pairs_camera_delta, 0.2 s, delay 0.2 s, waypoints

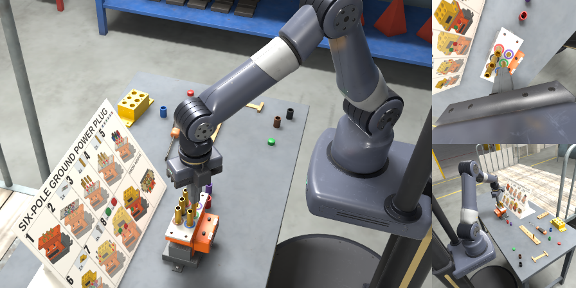R -49 118 1193, -4 74 67, 87 -30 39, 0. Base. Camera 1893, 4 -74 -68

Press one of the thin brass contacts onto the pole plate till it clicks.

position x=+0 y=+3 z=+2 rotation rx=-0.1 ry=+0.1 rz=-0.2 | base forward=+0 left=+0 turn_left=+0.0
